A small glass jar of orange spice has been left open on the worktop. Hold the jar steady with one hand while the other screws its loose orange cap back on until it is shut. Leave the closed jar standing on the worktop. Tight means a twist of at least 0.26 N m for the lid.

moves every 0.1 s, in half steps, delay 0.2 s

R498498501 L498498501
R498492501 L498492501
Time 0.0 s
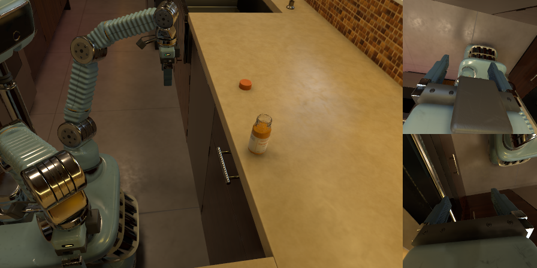C543 R451653324500600500483500598094e400630374 L478656495500600500517500401094e408635501

R498482501e500484500 L498482501e500484500
R498466501e500466500 L497466499e498466501
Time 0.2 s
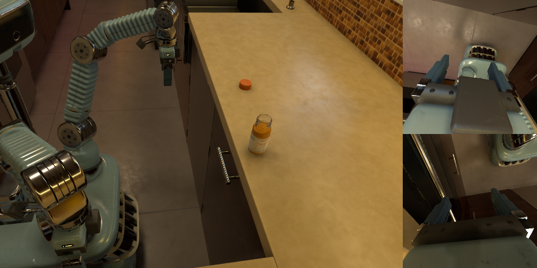C543 R451653324500600500483500598094e400630374 L478656495500600500517500401094e408635501

R497450499e500454500 L497450499e500454500
R497442499e504454494 L498440501e507456497
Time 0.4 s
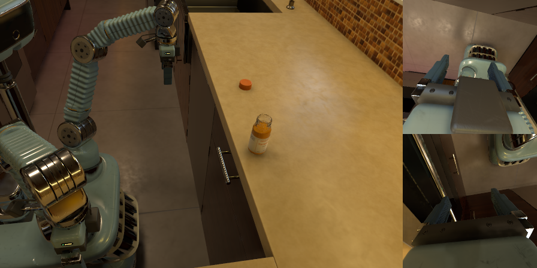C543 R451651324500600500483500598094e400629374 L478653495500600500517500401094e409634501

R500446500e503456496 L500446500e505456497
R500450500e501456497 L500450500e502456499
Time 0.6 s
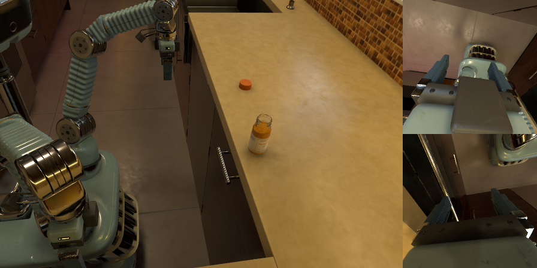C543 R451646324500600500483500598094e400625374 L478648495500600500517500401094e408630501

R498452501e500454500 L498452501e500456500
R497450499e500454500 L498450501e500454500
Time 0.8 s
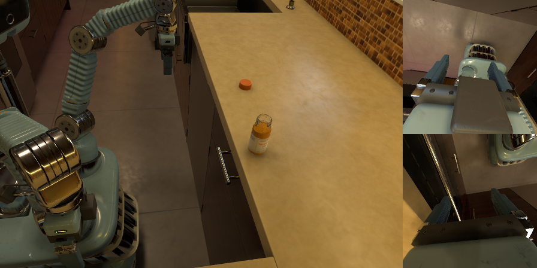C543 R451640324500600500483500598094e401620373 L478643495500600500517500401094e409625501

R498450501e500454500 L498452501e500454500
R498454501e500454500 L498454501e500454500
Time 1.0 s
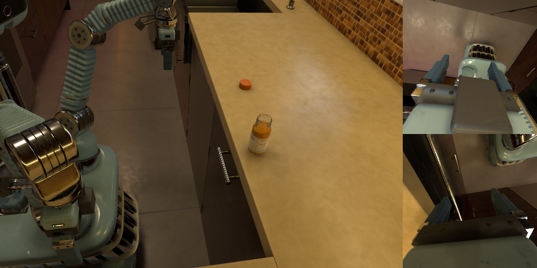C543 R451636324500600500483500598094e401616373 L478638495500600500517500401094e409621501

R498458501e499456503 L497458499e496454502
R497468499e496456506 L497468499e493456503
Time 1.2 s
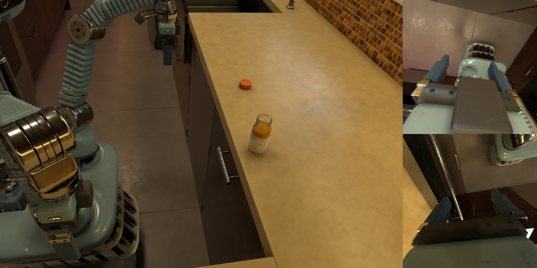C543 R451631324500600500483500598094e401611373 L478633495500600500517500401094e409616501

Re496474506 L498482501e495474503
R498494501 L498494501
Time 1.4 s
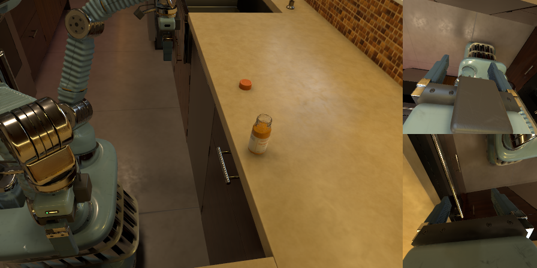C543 R451627324500600500483500598094e401606373 L478630495500600500517500401094e409611501

hold
hold
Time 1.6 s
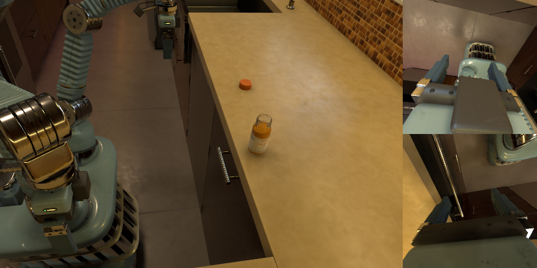C543 R451626324500600500483500598094e400603374 L478629495500600500517500401094e408608501

hold
hold
R516502506504506494500 L507496497501502497482
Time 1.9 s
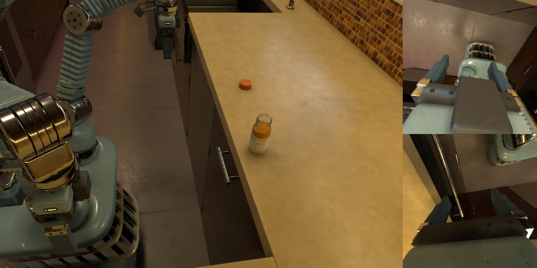C543 R451626324500600500483500598094e400603374 L478629495500600500517500401094e408608501

R538508515507516486500 L518494492499502494500
R572516531517530474500 L534494482499506489500
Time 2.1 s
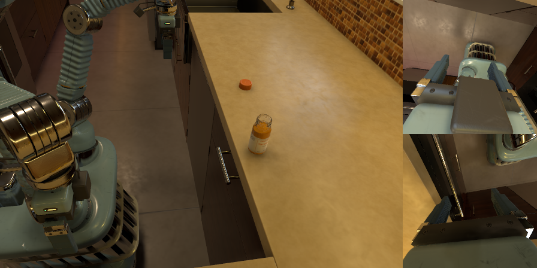C543 R451626324500600500483500599094e400603374 L478629495500600500517500401094e408608501

R598520545527542468500 L545494474502508486500
R614516559537552465500e511498504 L554492468503510483500
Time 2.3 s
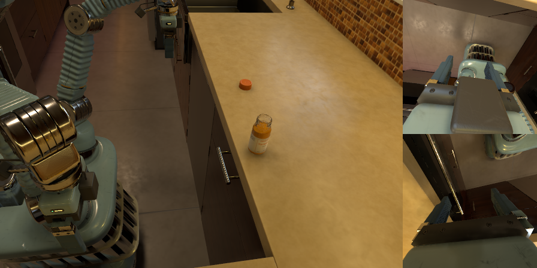C543 R456628326506600503490498599094e401603374 L481628494503600500516499401076e409608501

R615510567544556466500e511498508 L555490466500510482500
R606500572552558469500e509500509 L555490466500510480500
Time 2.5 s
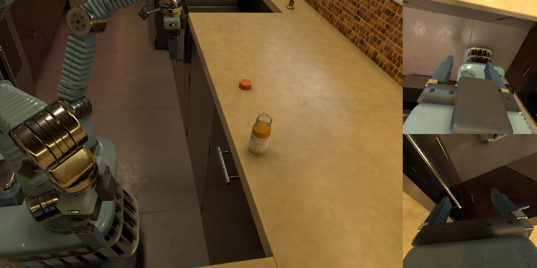C543 R467630331519598511504488599094e401603374 L486628491508600501513500401076e412609500

R597492571557556476500e507500506 L555490466500510480500
R588484569560554483500e507500506 L555488461500510480500
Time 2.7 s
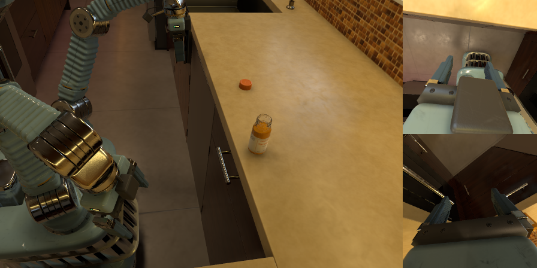C543 R479631338532592521522471593094e402603375 L491627487514599500509499400076e414609498

R582478567563552488500 L555488461500510480500
R573476561565552492500 L552488460500510480500
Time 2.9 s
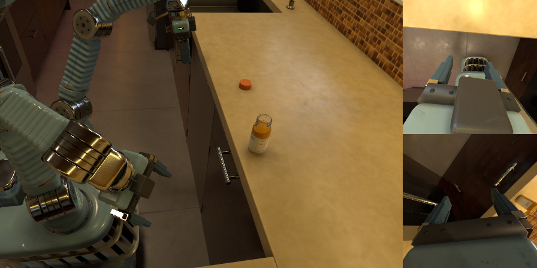C543 R488631345544584531536452580094e403603375 L497626483520598500506499400076e417610496

R567472559568550495500 L552486460500510480500
R561470555571546500500 L550486457500510480500
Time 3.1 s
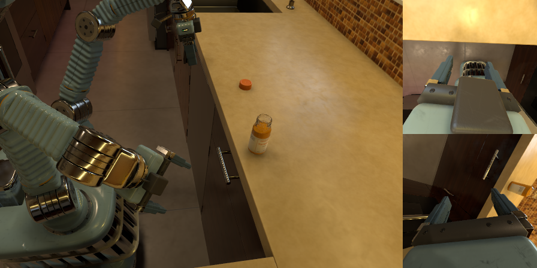C543 R495629350550578538544439566094e404603376 L501626480525597499503498400076e420610494

R556468549572544504500e505500506 L550486457500510480500
R551468542572542508500e507500510 L550486455500510480500
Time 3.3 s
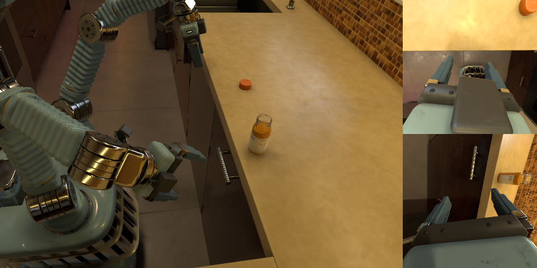C543 R503627357561564546554424535094e404603376 L508624475532595498498498400076e422611492

R546468538571540511500 L547486454499510483500
R543470535573538514500 L546484452498510481500
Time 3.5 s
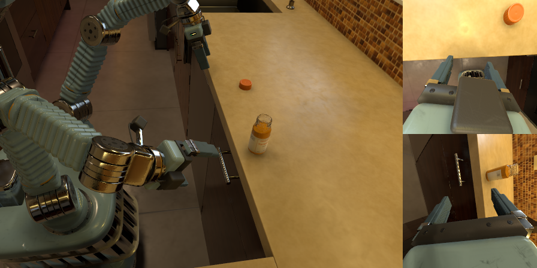C543 R509624362567553552559420507094e405603376 L513623471538592496495498400076e425612490

R539472531574536516500 L544484453500510480500
R536474525575534518500e503500505 L544484453500510480500
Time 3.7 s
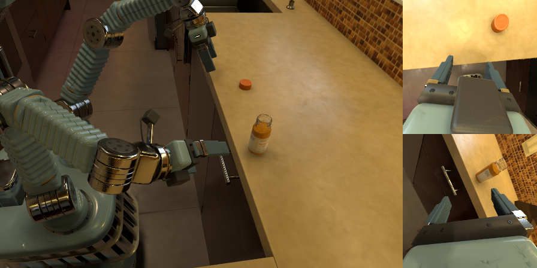C543 R514621365572544554562424479094e405603377 L518622466543590495491498400076e427613487

R533478518573532519500e503500507 L543482451498510481500
R531482514571530520500e503500505 L541484450498510481500
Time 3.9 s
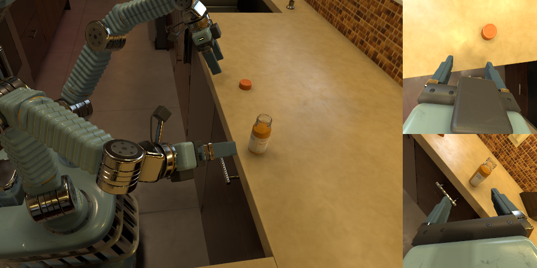C543 R518619368576534555562437453094e405603377 L523621461549587493488499401076e430614485

R527484511569526521500e502498504 L537484452498510481500
R521488508559522519500 L531484457499508483500
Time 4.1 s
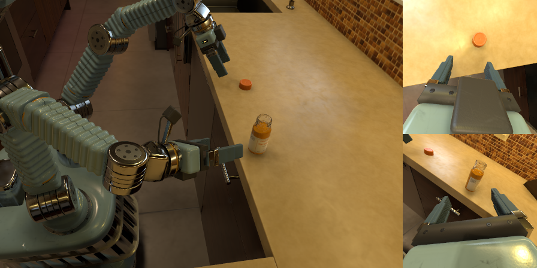C543 R522617370580525554559456433094e405603378 L528620456554584490484499401076e432615482

R516492506547516516500 L524486467499506487500
R511494504534512511500 L516488477498504490500
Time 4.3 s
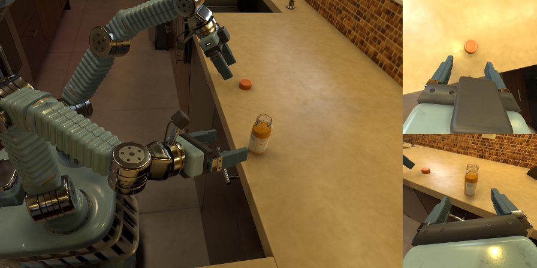C543 R524616371583519552555478420094e405603379 L531618451559580488481500402076e434616480

R505496502520508506500 L509492487
R501496502508504503500
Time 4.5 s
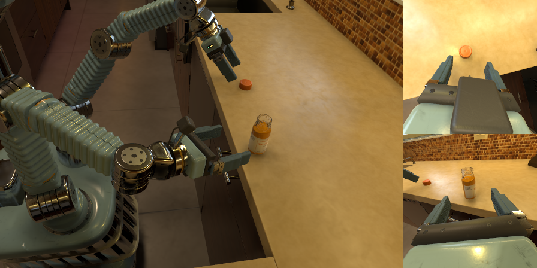C543 R526615371585515551552493415094e405603379 L534617448561578487479500402076e435616478

R498496501
hold
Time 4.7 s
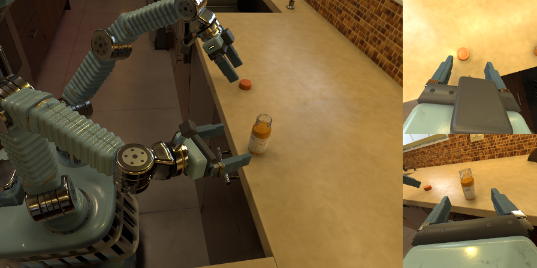C543 R527615371586514549550500413094e405603379 L535617446562577486478500402076e436617477

hold
hold
hold
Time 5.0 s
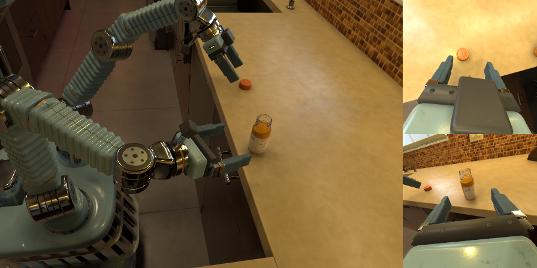C543 R527615371586514549550500413094e405603379 L535617446562577486478500402076e436617477

R496494502 L496494502
hold
R496494502 L496496502
hold
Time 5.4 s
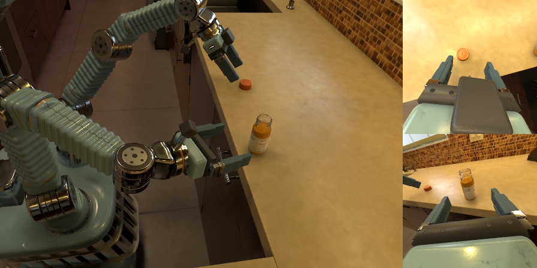C543 R527615371586514549550500413094e405603379 L534617446562577486478500402076e436617477

hold
R509500509 L504502505
R522504518 L511510508
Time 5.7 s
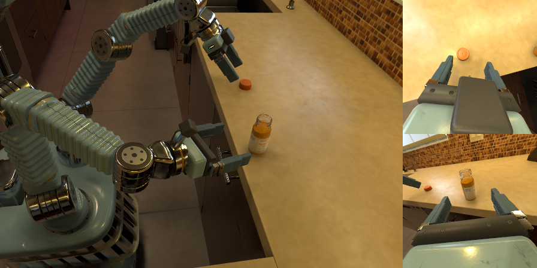C543 R527615371586514549550500413094e405603379 L534617446562577486478500402076e436617477

R539508531e522502481 L521522512501502497500
R548508537500500500488e528502471 L527528516501502497492
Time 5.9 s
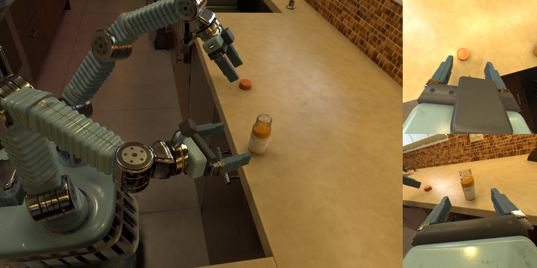C543 R527615372586514549550500413094e405603379 L535617447563577486478500402076e436617477

R554510539e532504461 L529532515
R553510537500500500479e533506453 L528532509500500500490
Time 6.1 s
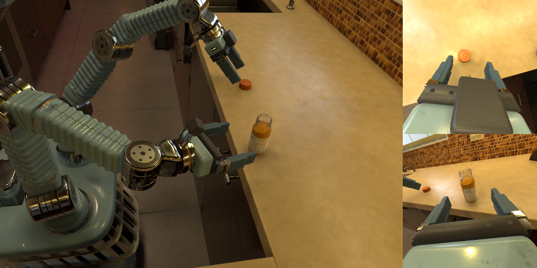C543 R531616374586514549550500413094e407603377 L537619447563577486478500402076e436617478

R546508532e531508452 L524528504
R536504525500500500490e527508454 L519520502500500500494
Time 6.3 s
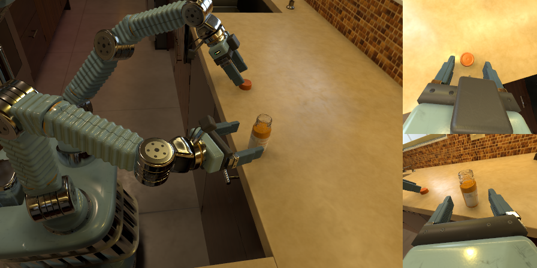C543 R537618378586514549550500413082e410603373 L540623449563576486477500403068e437618479

R524500518 L512512501
R512498512 L506508499
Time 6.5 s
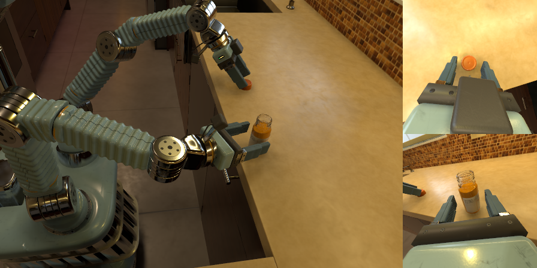C543 R542619381586514550550500413067e413604368 L543626449563576486477500403058e439619480

R504498505
hold
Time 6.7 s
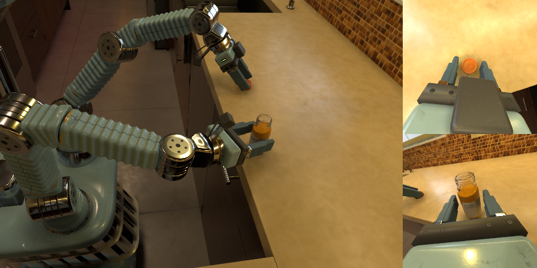C543 R545619383586514550550500413059e415605364 L545628449563576486477500403052e440620480

hold
R496496502500500500460 L498496501500500500460
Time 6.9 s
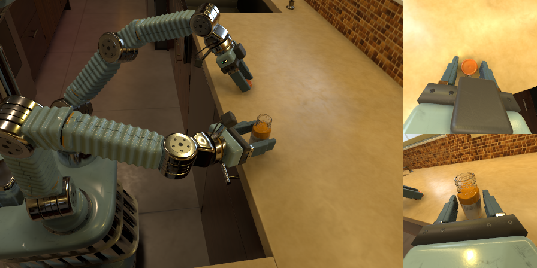C543 R546620384586514550550500413059e416605363 L545629449563576486477500403052e440620480

R497496504500500500460 L498496501500500500460
R496496502500500500460 L498496501500500500460
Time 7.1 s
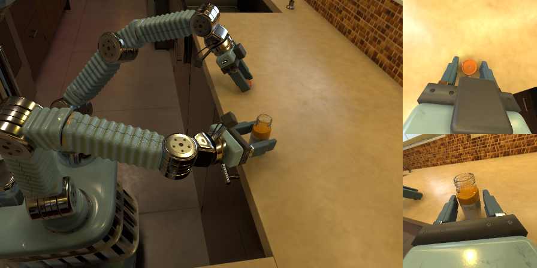C543 R546620384586514549550500413059e416605363 L545629449563576486477500403052e440620480

R496496502502500499490 L496498502500500500462
R496496502499500498490
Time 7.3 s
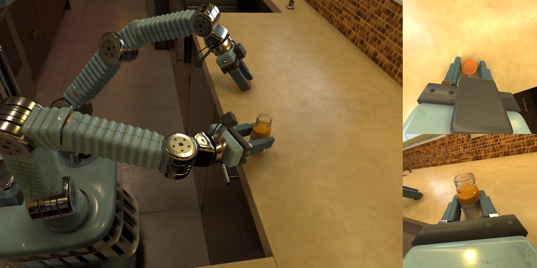C543 R546620384586514549550500413044e416605363 L545628449563576486477500403044e440620479

R496496502499500498490
R496496502500500500500 L499496503
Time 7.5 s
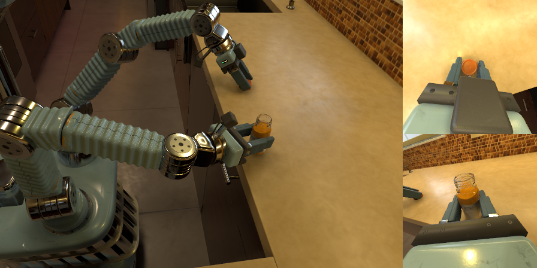C543 R546620384586514549550500413043e416605363 L545628449563576486477500403038e440620479

hold
hold
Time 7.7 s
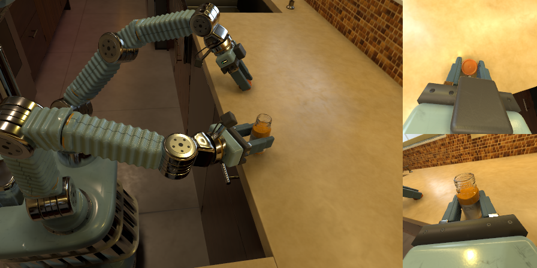C543 R546619384586514549550500413043e416605363 L545628449563576486477500403038e440620479

hold
hold
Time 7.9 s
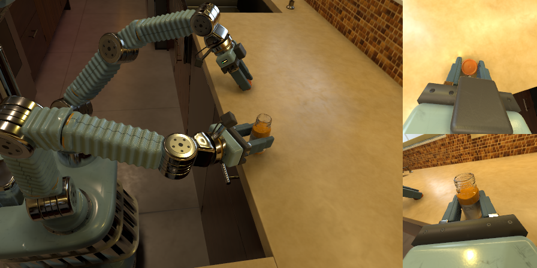C543 R546619384586514549550500413043e416605363 L545628449563576486477500403038e441620479

hold
R492482506 L496488502
R483470515 L494478501
R460460537500494500500 L482464500499504498500
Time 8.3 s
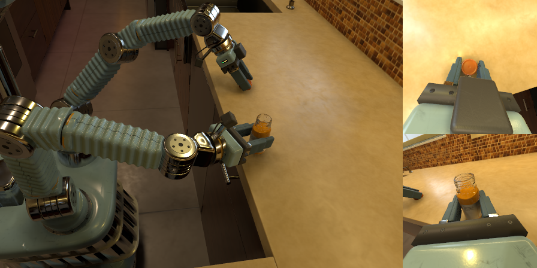C543 R546619384586514549550500413043e416605363 L545628449563577486477501403038e441620479

R437460558500488500500 L469454499499508498500
R416472575499480498500e448494568 L453452498500512500500
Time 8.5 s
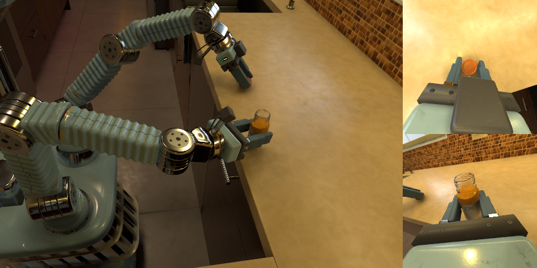C543 R544616386586514550550500413043e415604366 L545626449563577486477500403038e441621478

R408490583499476498500e447498556 L443462496500514500500
R410506586500472500500e450500539 L436472495500514500500
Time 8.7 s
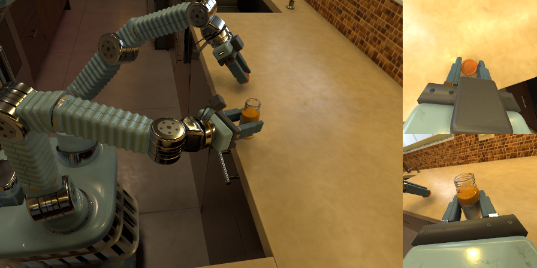C543 R537613392583514554554500416043e411603372 L541621449563576483474500403038e440620478

R410516591500470500500e453502526 L431480495498514501500
R415530588500470500500e461504516 L430488493498514501500
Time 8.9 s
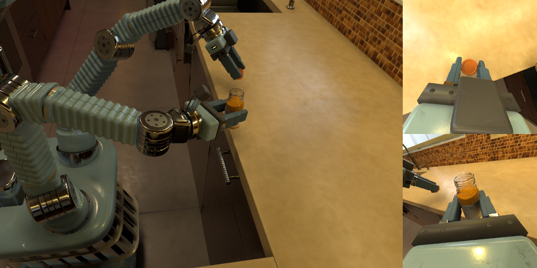C543 R528613400578514561561500421043e405603379 L535618448562576481469501405038e437618480

R422542589500468500500e469504505 L430496493500512500500
R431554588500468500500e482502495 L429500495500512500500
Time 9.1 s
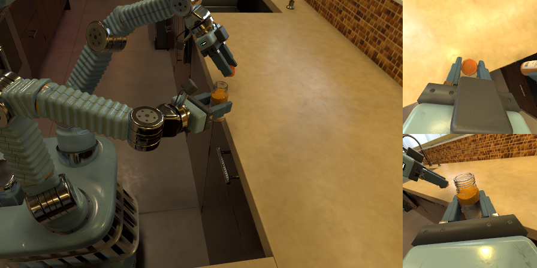C543 R519615409572513568569500428043e399603382 L529617448561576477465500406038e430614484

R437564587500470500500e494500487 L429504494501512502500
R442572584498470501500e506498480 L429508494499512503500
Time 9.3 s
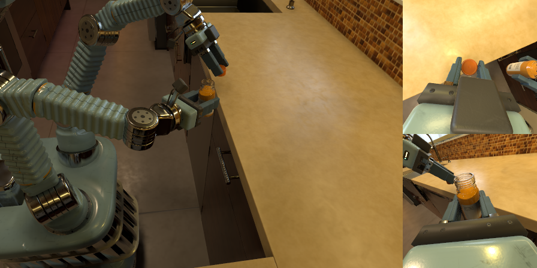C543 R512619418564513575576500435043e396603384 L522617447560576475461501408038e424611488

R443574582498470501500e517496474 L430512493501512502500
R445572581500470500500e527496468 L433518494500512500500
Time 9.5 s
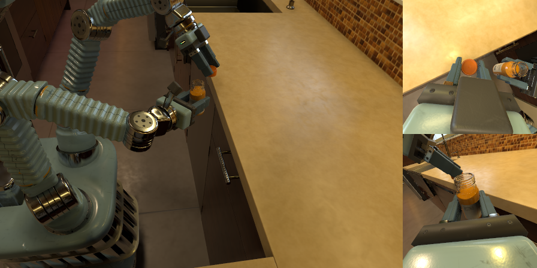C543 R508625425558513580581500441043e395604383 L517617447559576473458500409038e417609492

R447568576500472500500e536498463 L434522496500512500500
R454558563500476500500e540500463 L438526496498512501500
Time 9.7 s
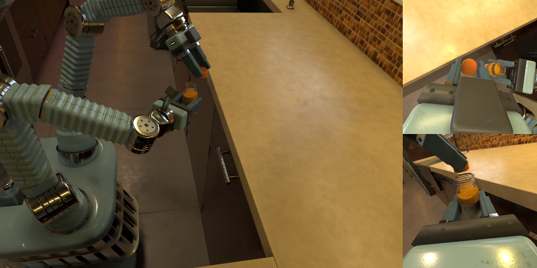C543 R501634435548514587588500452043e396603380 L508619446558576470453500411038e411607496

R463548553498480501500e541500465 L442528494501512502500
R475532536498486501500e533500471 L453528493501510502500
